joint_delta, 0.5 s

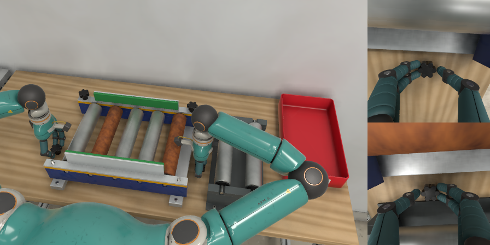R joints 114 88 -57 130 110 -96 72, 400 -225 28, 1 1 -100, 100 0 1, 32, tips 0 -25 145, 12 24 146, -12 24 146. L joints 111 94 -56 129 -69 97 -115, 398 258 29, 0 0 -100, -100 -1 0, 33, tips 0 25 146, 12 -25 147, -12 -24 147. Torso joints 308. Base. Camera -211 -262 920, 66 10 -74, 15 -99 1

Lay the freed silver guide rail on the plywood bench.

R523500501489519485499498t500500500i500499500m500499500 L539502483490519513497496t500498499i500501500m500501500 B500500500
